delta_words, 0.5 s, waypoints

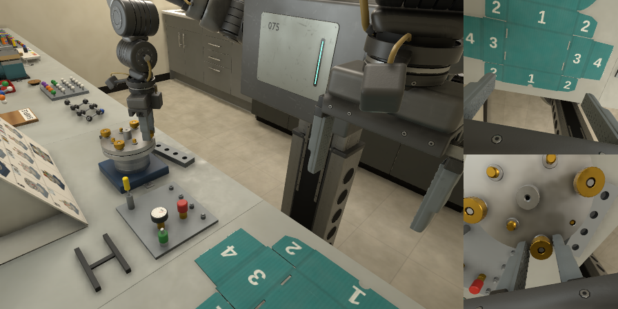R -218 380 704, 0 100 0, 3 0 100, 31. L 147 193 247, 0 100 0, -65 0 76, 110. Base. Camera 517, 1 53 85, 100 -3 0

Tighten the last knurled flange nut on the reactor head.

R away 1 ccw 71 L right 0 B500500500
